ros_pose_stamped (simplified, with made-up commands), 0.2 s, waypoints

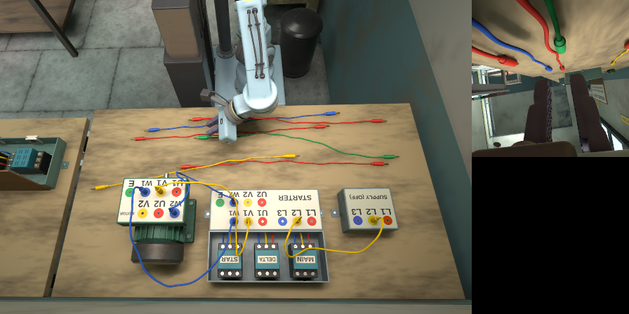R -86 -334 53, -75 -3 -67, 3 -100 0, 17. Base. Camera 13 -753 779, -3 40 -92, 100 -1 -4
pose: {position: {x: -0.0864, y: -0.3345, z: 0.0526}, orientation: {x: 0.913, y: 0.015, z: -0.409, w: 0.008}}
gripper: {position: 0.0173}
base: {forward: 0.0000, left: 0.0000, turn_left: 0.000}

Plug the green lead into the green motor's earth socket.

pose: {position: {x: -0.0933, y: -0.3367, z: 0.0436}, orientation: {x: 0.913, y: 0.011, z: -0.409, w: 0.006}}
gripper: {position: 0.0203}
